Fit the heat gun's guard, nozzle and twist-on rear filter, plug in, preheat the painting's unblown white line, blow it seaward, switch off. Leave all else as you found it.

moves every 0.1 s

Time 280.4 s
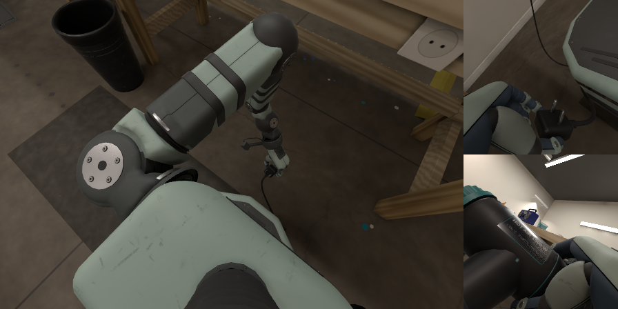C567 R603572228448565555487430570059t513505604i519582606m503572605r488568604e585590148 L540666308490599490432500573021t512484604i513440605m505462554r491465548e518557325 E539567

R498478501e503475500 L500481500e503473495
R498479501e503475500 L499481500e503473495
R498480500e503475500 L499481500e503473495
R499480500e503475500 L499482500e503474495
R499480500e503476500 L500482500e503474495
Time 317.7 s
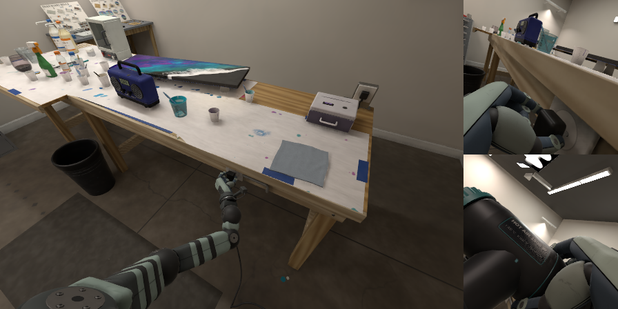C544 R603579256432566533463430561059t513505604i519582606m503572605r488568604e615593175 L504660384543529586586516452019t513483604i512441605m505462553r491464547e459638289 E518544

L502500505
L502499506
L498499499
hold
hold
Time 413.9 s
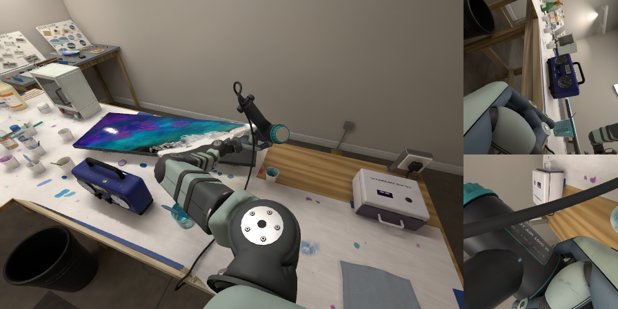C544 R539615400568443546572564472060t512506604i518583606m503572605r488569604e462593327 L438653219536458583572456447000t518463568i515461604m505463562r491466555e451614117 E429544

R516499508
R516499508
R517499508
R517499508
R517498507
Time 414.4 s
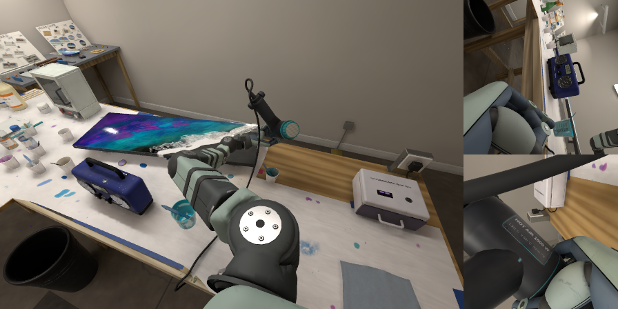C544 R549615405568443546572564472060t512506604i518584606m503572605r488569604e468595332 L438653219536458583572456447000t518463568i515461604m505463562r491466555e451614117 E429544

R516499507
R516499507
R516499508
R517499508
R515499506
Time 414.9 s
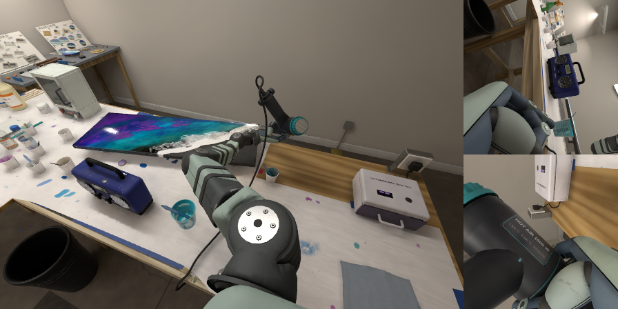C544 R558615411568443546572564472060t512506604i518584606m503572605r488569604e476597337 L438653219536458583572456447000t518463568i515461604m505463562r491466555e451614117 E429544

R502499498
R488499490
R479499486
R478499485
R480499486
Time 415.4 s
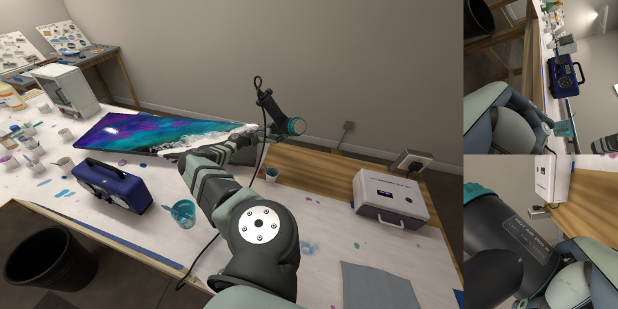C545 R554614409568443546572564472060t512506604i518584606m503572605r488569604e472596335 L438653219536458583572456447000t518463568i515461604m505463562r491466555e451614117 E429544

R481500487
R481499487
R480499487
R480499487
R480499487e507504504
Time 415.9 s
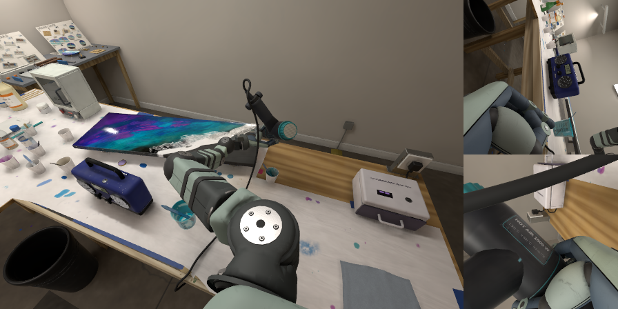C544 R545614403568443546572564472060t512506604i518584606m503572605r488569604e465594330 L438653219536458583572456447000t518463568i515461604m505463562r491466555e451614117 E429544

R480499487e508504505
R481499487e506503504
R480499487e505504503
R480498487e504504502
R480498487e504504502
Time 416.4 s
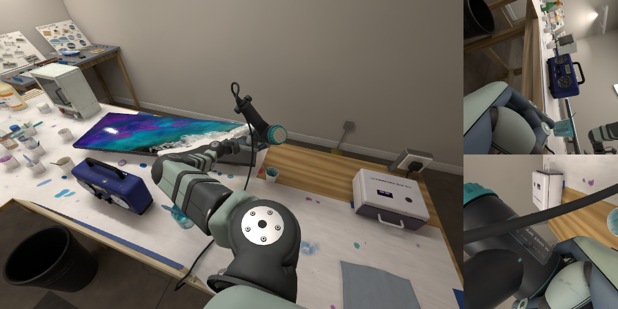C544 R535615397568443546572564472060t512506604i518584606m503572605r488569604e459592325 L438653219536458583572456447000t518463568i515461604m505463562r491466555e451615117 E429544

R480498487e505504503
R481499487e505503504
R481499488e505503504
R481499488e505503504
R482496488e505502504
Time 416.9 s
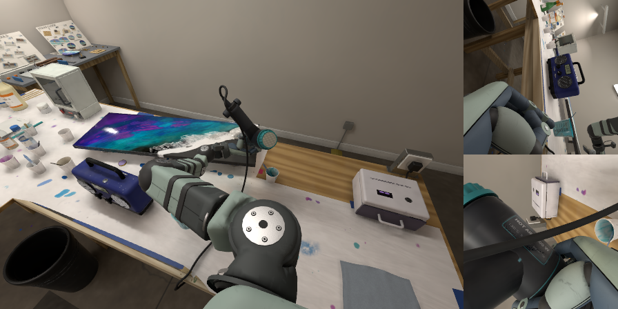C544 R526614392568443546572564472060t512506604i518584606m503572605r488569604e454591319 L438653219536458583572456447000t518463568i515461604m505463562r491466555e451615117 E429544

R487478493e503489506
R495457498498499500500e503474509
R505447505494499498500e506472514 Le500500501
R510447509490498495500e510476515
R513449513488497494500e512480519
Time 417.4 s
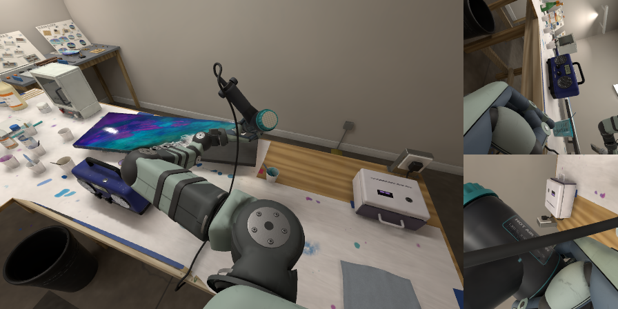C544 R526595393565445552575559469060t512506604i518583606m503572605r488569604e450578317 L438652219536458583572456447000t518463568i515461604m505463562r491466555e451614117 E429544

R515452515486497494500e514483520
R515450516486497493500e515484521
R513453515487497493500e517484523
R507471508491498496500
R501489502
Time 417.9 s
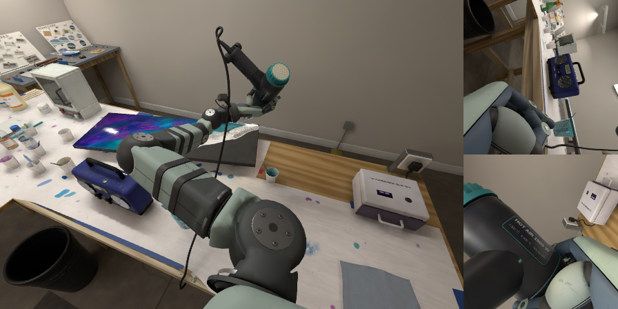C544 R533574401557451566582542461060t511506604i519583606m503572605r488569604e451569318 L438653219536458583572456447000t518463568i515461604m505463562r491466555e451615117 E429544

R497497499
hold
hold
hold
hold
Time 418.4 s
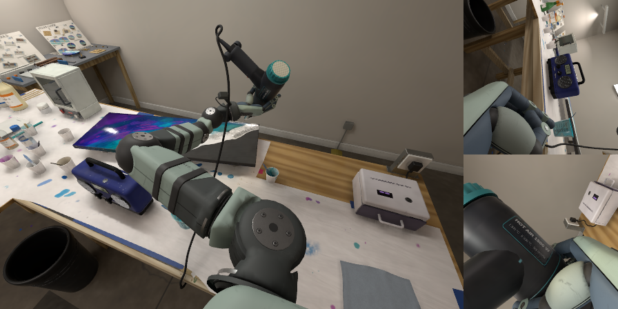C544 R533573401556451567582542461060t511506604i519583606m503572605r488569604e451569318 L438653219536458583572456447000t518463568i515461604m505463562r491466555e451614117 E429544

R497499498
hold
R497499498
hold
hold
R502498497507499504500
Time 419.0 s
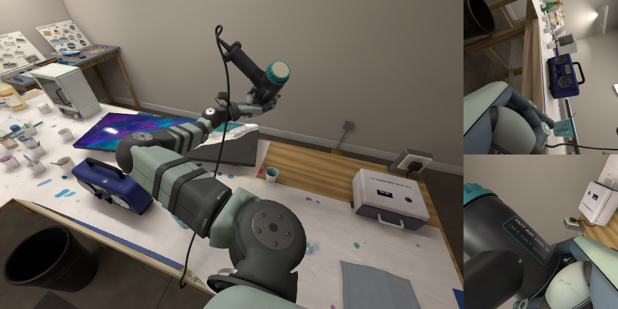C544 R533573401556451566582542461060t511506604i519583606m503572605r488569604e451569318 L438653219536458583572456447000t518463568i515461604m505463562r491466555e451614117 E429544

R506497496514497507500
R506498496518496508500
R502501497518496509500
R498504497517497510500
R496506497516497511500
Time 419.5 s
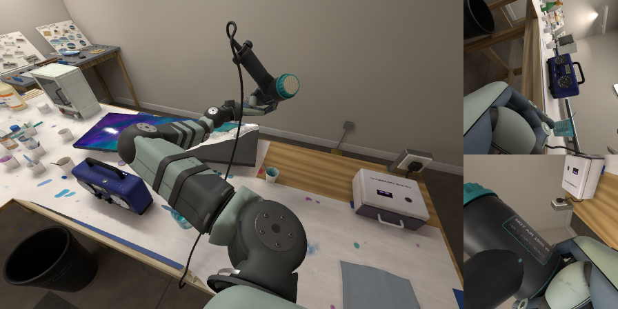C544 R536574399561441552576563483060t512506604i518584606m503572605r488569604e452564319 L438653219536458583572456447000t518463568i515461604m505463562r491466555e451614117 E429544

R493509497515498513500
R490512497513499514500
R485514495511499516500
R480516494509500517500
R473516492507500519500
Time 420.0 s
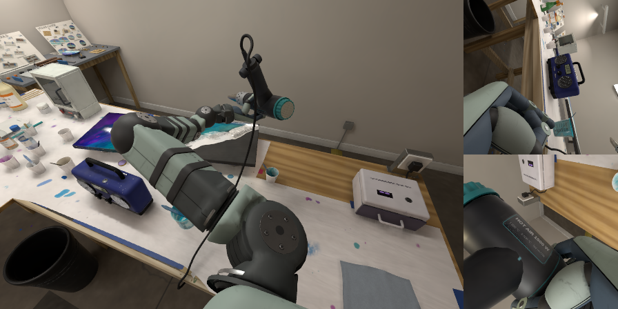C544 R530582397575449541557582500060t513506604i518584606m503572605r488568604e453557318 L438653219536458583572456447000t518463568i515461604m505463562r491466555e451614117 E429544

R467515491504500519500
R461512489502500520500
R457509487500500520500
R453504484498500520500
R451501482496499520500
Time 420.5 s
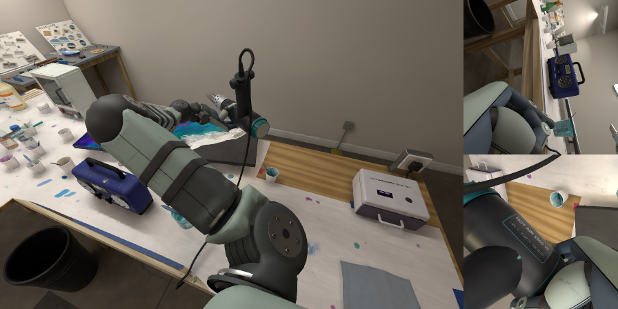C544 R510588391589477540524597501060t514506604i518584606m503572605r488568604e454544309 L438653219536458583572456447000t518463568i515461604m505463562r491466555e451614117 E429544

R450497480495498519500
R449495478494497519500
R448491476493496519500
R449489473492496518500e523470497
R452488470491495517500e525471498
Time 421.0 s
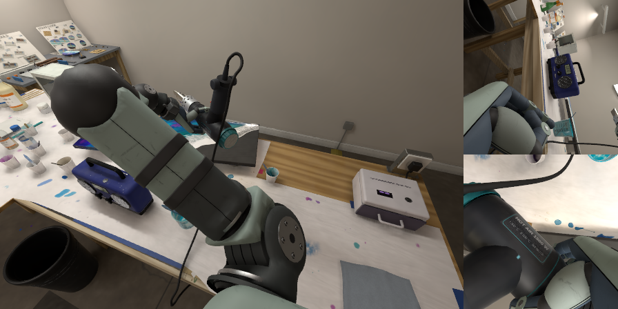C544 R485586379588512546492599490060t515506604i518584606m503572605r488568604e459529298 L438653219536458583572456447000t518463568i515461604m505463562r491466555e451615118 E429544

R453488468490494517500e527472498
R455489466490494517500e529473499
R457491464489493516500e530475501
R461495462488493514500e531478505
R464499461487493513500
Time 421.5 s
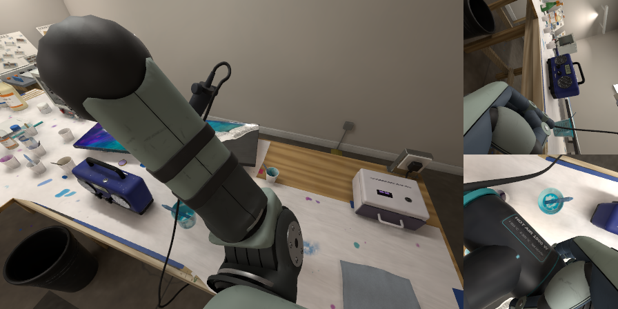C544 R463583362574544551468590470060t515506604i518584606m503572605r488568604e469517291 L438653219536458583572456447000t518463568i515461604m505463562r491466555e451615118 E429544

R466503458486493513500
R468506457485492512500
R470508455485492511500
R471509453484492511500
R473510451484493510500
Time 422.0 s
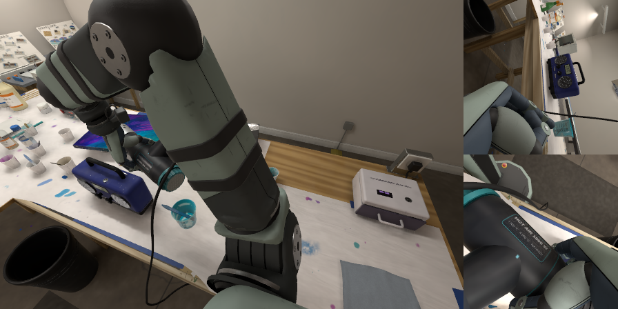C544 R448587339555570545457570444060t515505604i518584606m503572605r488568604e481511294 L438653219536458583572456447000t518463568i515461604m505463562r491466555e451615118 E429544

R475511450484492509500
R478511449484492508500
R480510447483492507500
R482508446483492507500
R484507445483491506500e522507532
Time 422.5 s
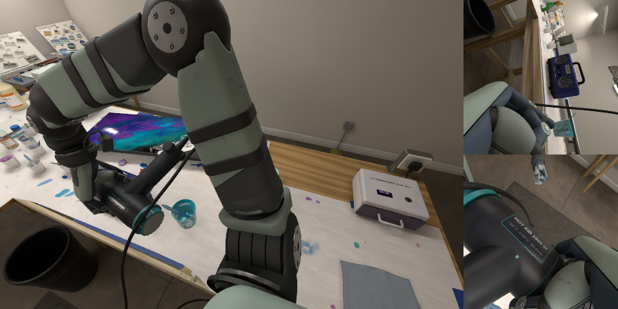C544 R439593312539587529458545421060t515505604i518584606m503572605r488567604e487512305 L438653219536458583572456447000t518463568i515461604m505463562r491466555e451615118 E429544

R486505444484491506500e520509532
R488504444483491506500
R491502444483491506500
R494501445483490505500
R496499446483490505500
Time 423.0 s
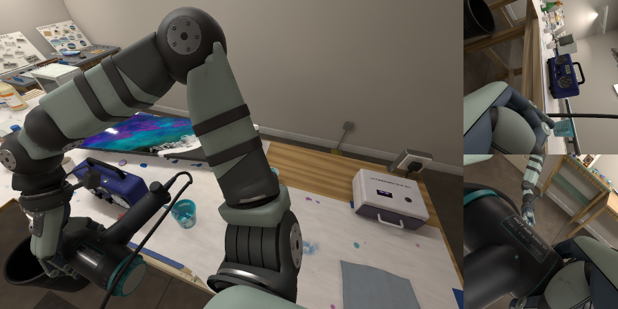C544 R435595283527596508470516406060t515505604i518583606m503572605r488567604e486518315 L438653219536458583572456447000t518463568i515461604m505463562r491466555e451615118 E429544

R497499448483490505500
R498499451483490505500
R499500453483489504500
R499501457484489504500
R499503460484489504500 L497503500
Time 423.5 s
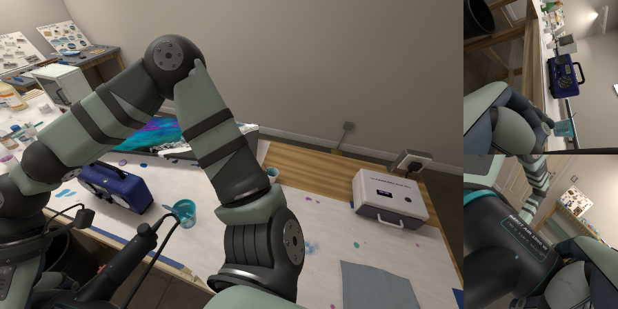C544 R436596258519597484489486402060t515505604i518583606m503572605r488567604e478526320 L438653219536458583572456447000t518463568i515461604m505463562r491466555e451615118 E429544

R498506464483490505500 L494502506502499499500
R497510467483490505500 L489501512504497498500
R496516470483490505500 L487500516504496498500
R495520474483491505500 L487501517504496498500
R493526475483492504500 L487501516504496498500
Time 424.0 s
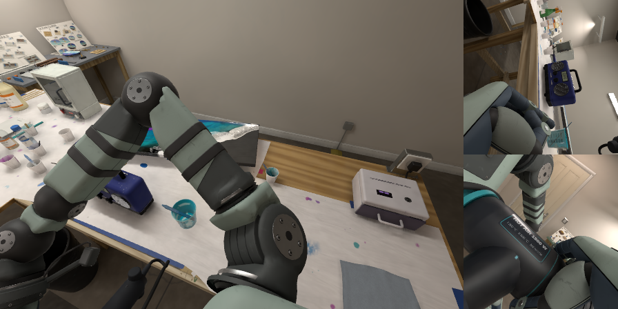C544 R435604241516589458508456410060t515505604i519583606m503571605r488567604e465540321 L433652227530452582574457448000t518463568i515461604m505463562r491466555e451620123 E429544

R492531477483492505500 L488501514504496498500
R494538478482494505500 L489501513504497498500
R497542479482496505500e490548511 L490501512503497498500
R499541480484497505500 L491501511503497499500
R500535483486498505500 L492501509503498499500
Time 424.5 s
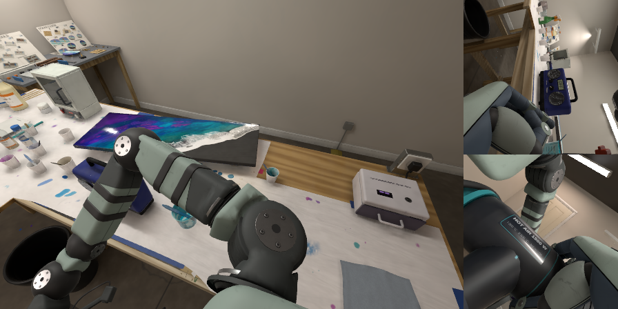C544 R434623229513574434521433429060t515505604i519583606m503571605r488567604e452566318 L429651233525446581575458449000t518463568i515461604m505463562r491466555e451626128 E429544

R499522490492499503500 L494501505
hold
hold
R499500500
R498501500501500499500
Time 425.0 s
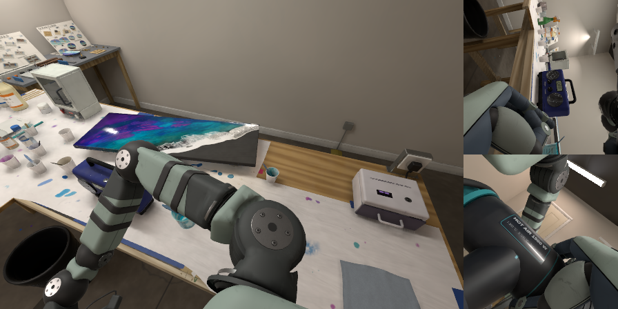C544 R435627227512570430523429433060t515505604i519583606m503571605r488567604e450573317 L428651234524445580575458449000t518463568i515461604m505463562r491466555e451627130 E429544

hold
hold
hold
R498500500501499499500
hold
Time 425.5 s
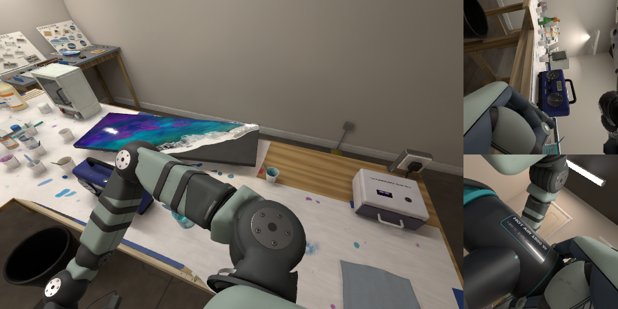C544 R435627227513570430522429433060t515505604i519583606m503571605r488567604e450573317 L428651234524446580575458449000t518463568i515461604m505463562r491466555e451627130 E429544

hold
R497501501
hold
hold
hold
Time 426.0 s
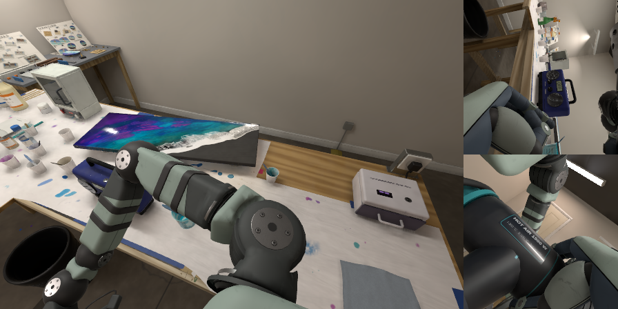C544 R435627227513570430522429433060t515505604i519583606m503571605r488567604e450573317 L428651234524446580575458449000t518463568i515461604m505463562r491466555e451627130 E429544

hold
hold
hold
L503495502
L507487505500501500500
L509483506e501496496
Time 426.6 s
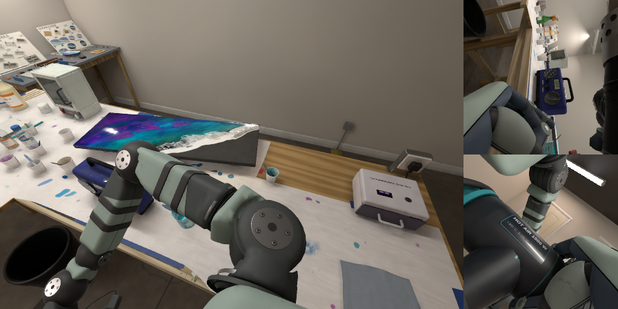C544 R435627227513570430522429433060t515505604i519583606m503571605r488567604e450573317 L430647236525446580575458449000t518463568i515461604m505463562r491466555e451626129 E429544

L510483505499502501500e502497496
L511485505
L511487504
L511493501
L510498499
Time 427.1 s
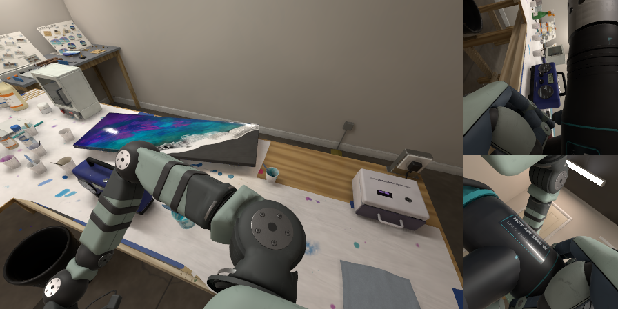C544 R435627227513570430522429433060t515505604i519583606m503571605r488567604e450573317 L436640238526447580575458448000t518463568i515461604m505463562r491466555e451623126 E429544

L506502498
hold
hold
Li500498501
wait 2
L499502500
hold
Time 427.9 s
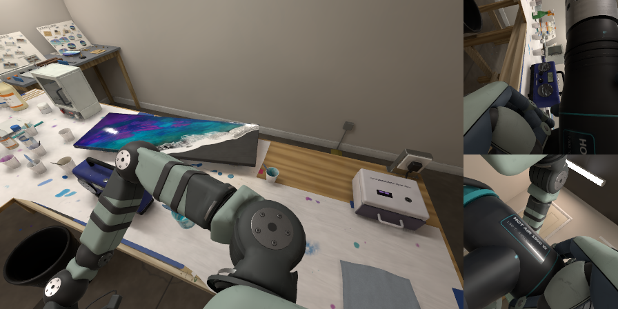C544 R435627227513570430522429433060t516505604i519583606m503571605r488567604e450573317 L438639238526446580575458448000t518463568i515460605m505463562r491466555e451623125 E429544

hold
Li499498501
R497501500501500500500
hold
L499504501500501500500
R497500500 L499505502
L499507503
L499507503
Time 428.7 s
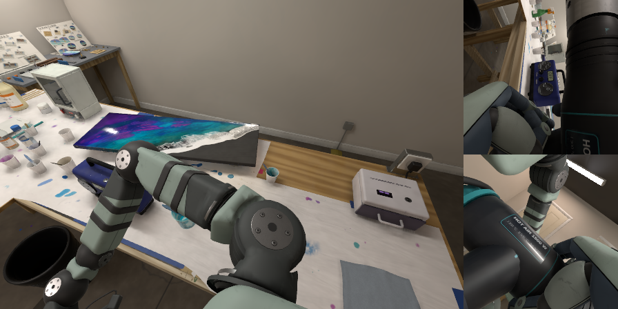C544 R435627228513571430522429433060t516505604i519583606m503571605r488567604e450573317 L438640239527447580574459447000t518463568i515461604m505463562r491466555e451624126 E429544

L499507503i499497501
L499507503
L499507503i499496501
L499507503
L499507502
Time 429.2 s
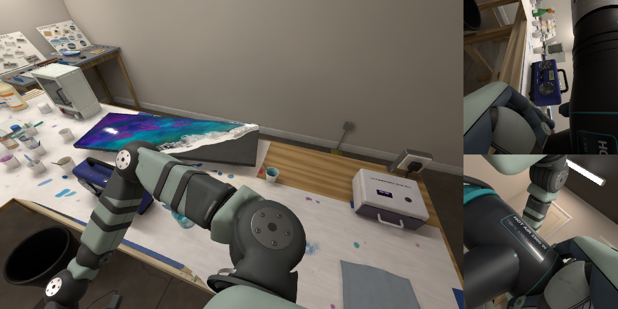C544 R435627228513570430522429433059t517504604i518582606m503570605r488566604e450573317 L438642240527446580574459447000t518463568i515462604m505463562r491466555e451626128 E429544

Li499496501
Li498493502
Li498492502
hold
L494507497499501499500i498491503
L483511492
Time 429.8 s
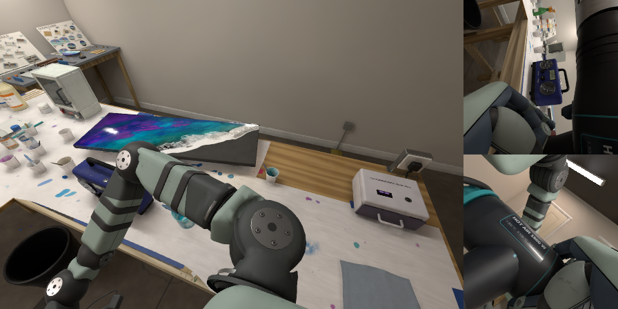C544 R434627227513570430522429433059t517504604i519582606m503570605r488566604e450574317 L437644240528447580573458447000t518463568i514459605m505463562r491466555e451626128 E429544

L475517487i498493502
L473522484i500501500
L480522487i501503499
L489513493i500503499
hold
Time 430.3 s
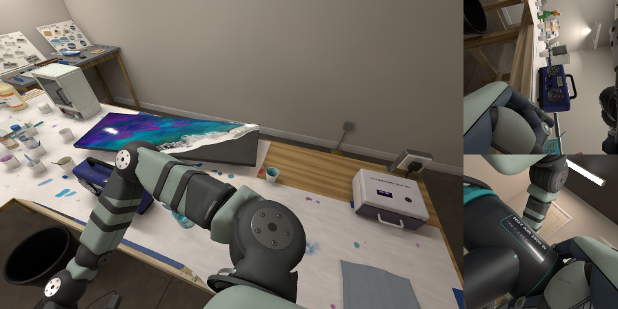C544 R435627227513570430522429433059t516504604i518582606m503570605r488566604e450573317 L428651235528447580573458446000t518463568i514459605m505463562r491466555e450626129 E429544

Li500501500
hold
hold
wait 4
B499501497
B496504488
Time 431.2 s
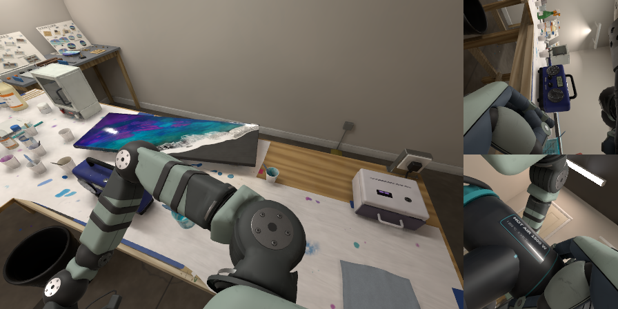C544 R435627227513570430522429433059t516504604i518582606m503570605r488566604e450573317 L428651234528447580573458447000t518463568i514460605m505463562r491466555e450626129 E429544

L498502499 B491508475
B487513461
R500500498 B483517449
B479521438
B476524430
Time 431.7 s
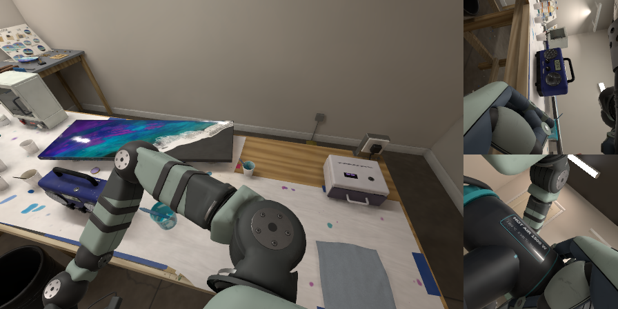C545 R435627226513570430522429433059t516504604i519582606m503570605r488566604e451573315 L429650233528447580573458447000t518463568i514460605m505463562r491466555e451626127 E429544

B475526424
B474528421
B474528421
B474527422
B476525426
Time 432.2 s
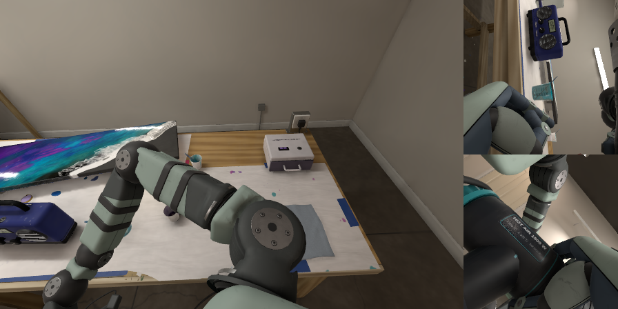C544 R434627228513571430522430433059t516504604i519582606m503570605r488566604e449573318 L427651235528447580573458447000t518463568i514460605m505463562r491466555e449626130 E429544

B478522433
B480519442
B484515454
B488511465
B492506478
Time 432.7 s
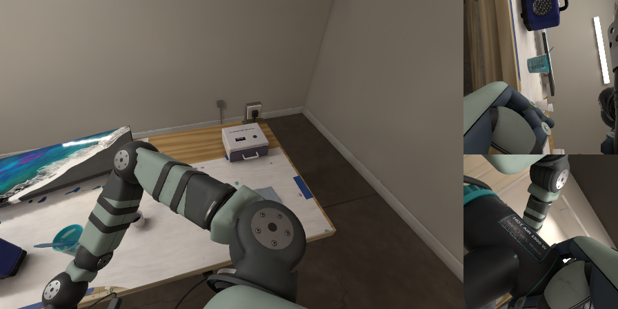C545 R435627225513570430522429433059t516504604i519582606m503570605r488566604e451573314 L429650232528447580573458447000t518463568i514460605m505463562r491466555e451626126 E429544

hold
hold
hold
hold
hold
